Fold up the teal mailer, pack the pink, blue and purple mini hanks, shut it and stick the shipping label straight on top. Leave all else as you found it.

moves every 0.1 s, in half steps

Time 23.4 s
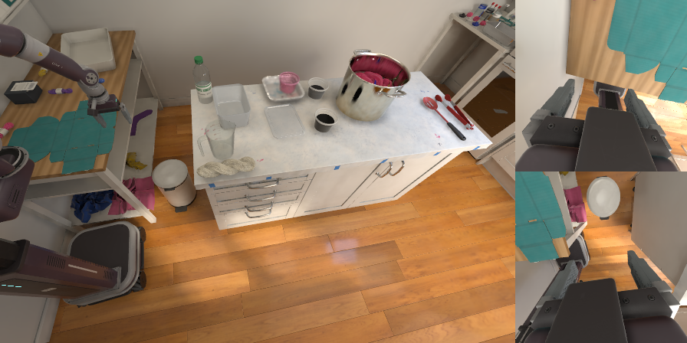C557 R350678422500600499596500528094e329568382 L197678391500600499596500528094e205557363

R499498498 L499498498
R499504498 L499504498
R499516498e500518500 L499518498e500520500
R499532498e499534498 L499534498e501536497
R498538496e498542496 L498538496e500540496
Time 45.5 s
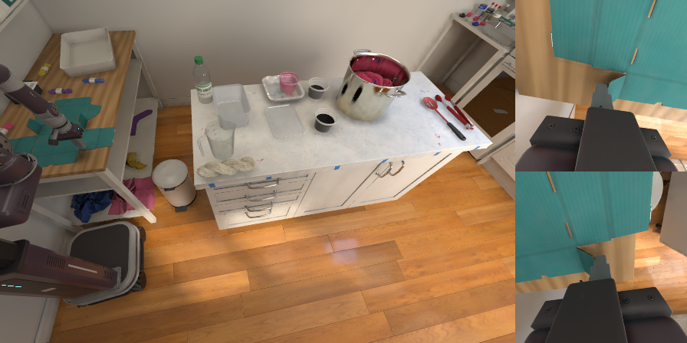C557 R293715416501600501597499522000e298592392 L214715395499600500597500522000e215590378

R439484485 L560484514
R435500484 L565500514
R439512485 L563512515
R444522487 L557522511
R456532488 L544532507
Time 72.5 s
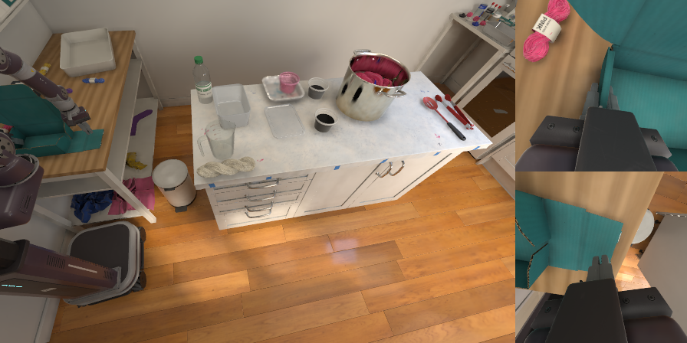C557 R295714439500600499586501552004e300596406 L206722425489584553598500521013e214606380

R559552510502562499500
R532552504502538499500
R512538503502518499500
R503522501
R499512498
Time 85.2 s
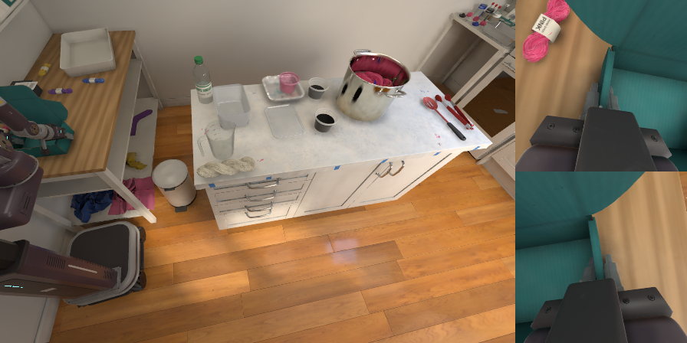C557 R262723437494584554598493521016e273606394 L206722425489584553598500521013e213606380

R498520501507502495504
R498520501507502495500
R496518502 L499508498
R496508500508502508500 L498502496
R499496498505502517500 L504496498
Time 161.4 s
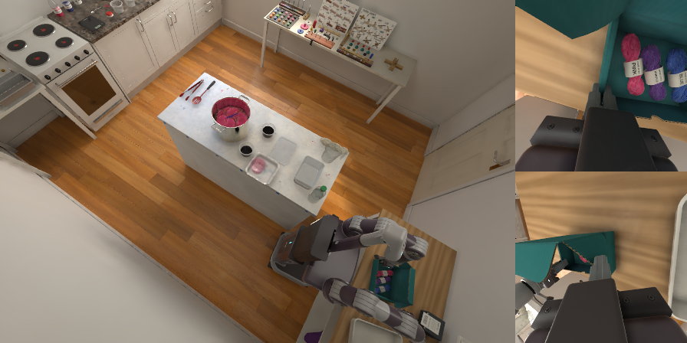C566 R742865186536586536475546415000e678767188 L750896252518598493463501407009e722773268

R495502552523494492500
R503500549523494492500
R514500543518494493500
R522500540516496494500
R513500521
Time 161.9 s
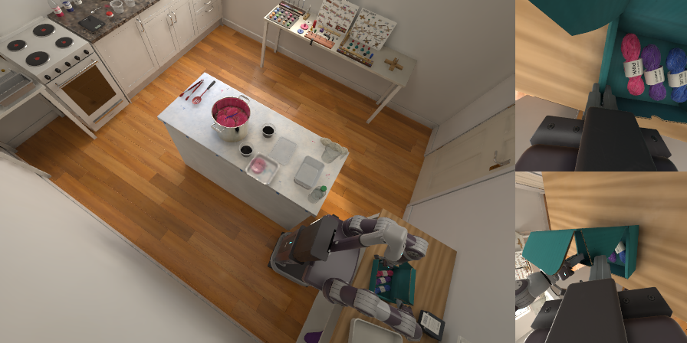C566 R744866196539577551482561423000e680771188 L750896252518598493463500407009e722773268

R493500491497500501500
R480500461492502503500 L497508501
R479498443491502505500 L497504501
R486498435489502504500 L497498501499504502517
R497498436488504503500 L497492501497502503500
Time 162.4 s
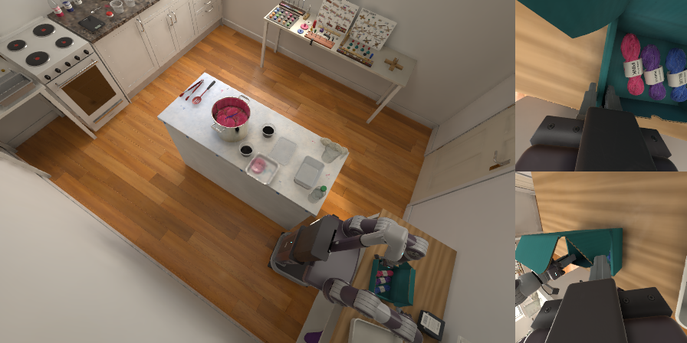C566 R741866184538581545479555419000e678770184 L750896252517598492461499408026e721773268

R524498460496510509500 L499472502495502502510
R560498502515520515500 L504444500
R564500523520520513500 L516436513492502503487
R534502517512510507500 L538446538484504506500
L555452554477504508490
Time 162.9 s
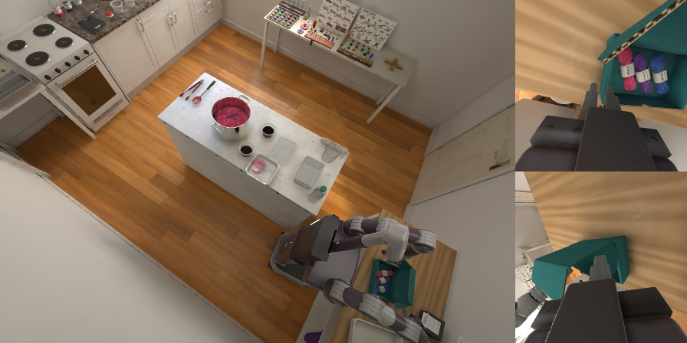C566 R752866183535580548465559428000e685775182 L755883255515598484460491409017e725761275

L557456559475506509500
L560456543475506509495
L565454517474506510500
L566452489473506512500
L565452465470506513500
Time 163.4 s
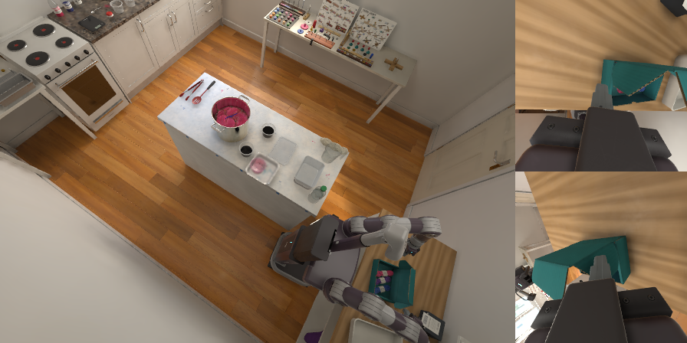C566 R752866184535580548465559428000e685775182 L774870261503590458457463418000e734759290

L546462448471498518500
L518480438474490526500
L499492441478486525500
L496496459486490518500
L496498479492494509500
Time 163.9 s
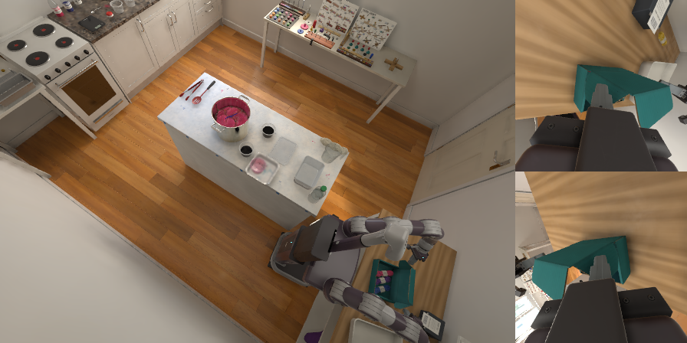C566 R752866184535580548465559428000e685775182 L778866248490581442472441424000e739765289

hold
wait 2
R498498499
hold
R497498497 L496498498
hold
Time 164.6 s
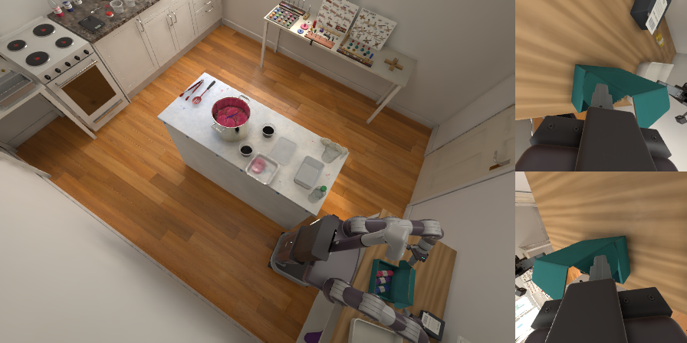C566 R752866183535580548465559428000e685775182 L778866247490580441473440424000e740766288

L496498500
hold
hold
R503498514 L490498493498500499500
R507500529499498497500 L480498487496498500500
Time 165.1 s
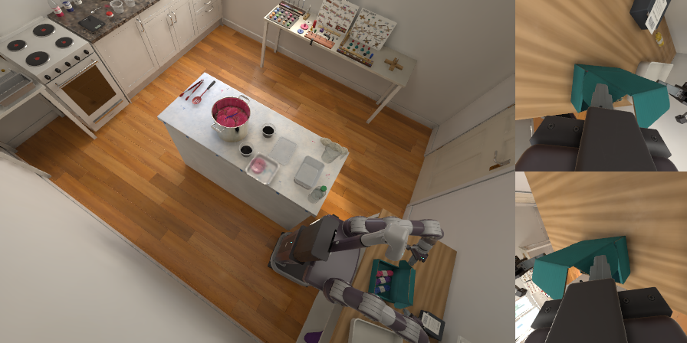C566 R752866183535580548465559428000e685775182 L777866247490580440473440424000e739766288

R509500530 L481498483
R508498527 L485498478
R508496521 L490498478
R505498518 L490500483
R502500510 L494502489
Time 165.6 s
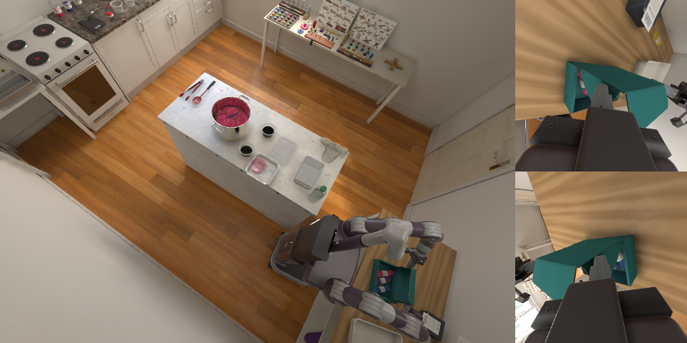C566 R755866190536580548466559427000e686774186 L774866242491579439474439425000e738765286

R499502508 L492504494
R489506510500500496500 L483508499497500497500
R478510515497500492500 L472512503497502492500
R470512520496498489500 L464514508496502489500
R465516520497498488500 L461516509494502489500
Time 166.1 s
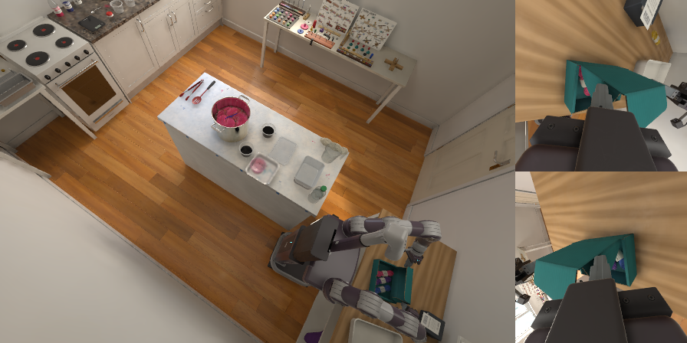C566 R751867192541579546469559425000e683773187 L770867243496578437471439426000e737763287

R462520523497498486500 L457520510493502486500
R459524524496498485500 L454524511493502486500
R459528524494498484500 L456530511493502486500
R460534522494498484500 L456534511494502484500
R463538521496498485500 L458536510494502484500
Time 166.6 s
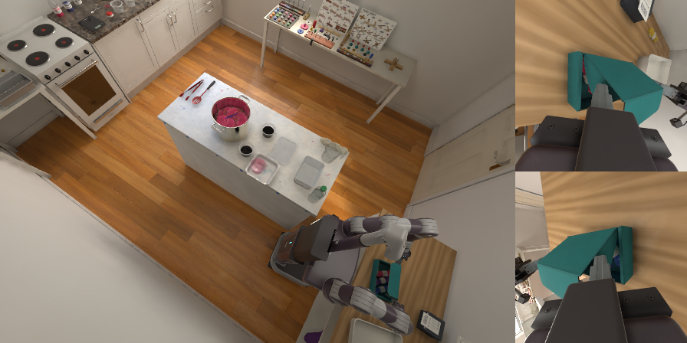C566 R742872196551575542478558422000e674774191 L760872247506574433462439430000e735765290

R468540519496498485500 L464538508494502484500
R472542519495498487500 L470542509496502485500
R476544516497500488500 L473542506497502488500
R482542512499498493500e505530498 L480540502
R484536506e518520488 L485536504498502499500
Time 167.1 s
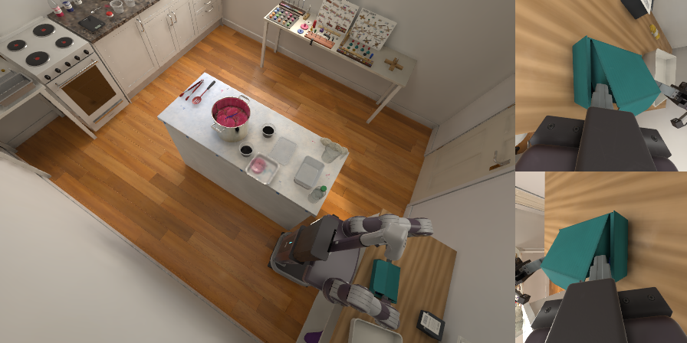C566 R734883199561570538485557419000e670782192 L753883250516569429454442433000e738775292

R482516481 L500514524
R484494456497496503500 L513490545503502497500
R511484450480480511500 L506462537523512482500
R542484453463464521500 L495442517544522464500
R560482452459452524500 L489432506554528460500
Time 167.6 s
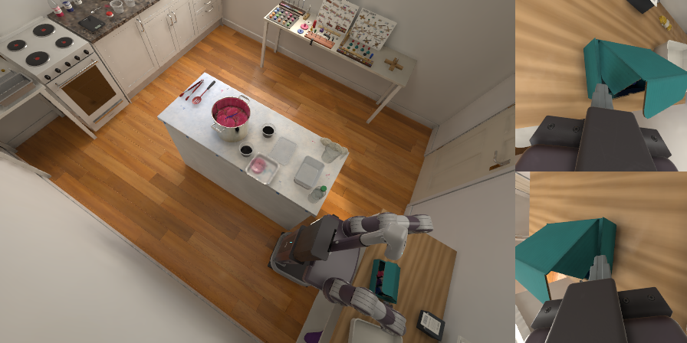C566 R736884190549579536494544411000e676779187 L754879257520577439441460430000e731766294

R566482452462446523500 L486430503558532462500
R565486465466442518500 L485432504560536467500
R564490484470436513500e571518502 L483434504559540473500
R561498515474428500500 L473446491553550479500
R561506541479420489500 L464462472545562487500
